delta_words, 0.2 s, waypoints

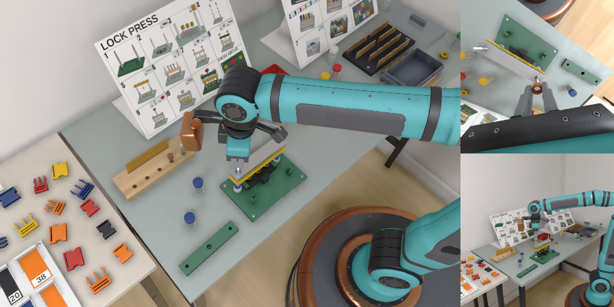R 20 779 481, 0 100 0, -9 0 -100, 20. Camera 949, 0 84 54, 100 0 0

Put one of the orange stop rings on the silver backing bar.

R left 1 down 11 close 20
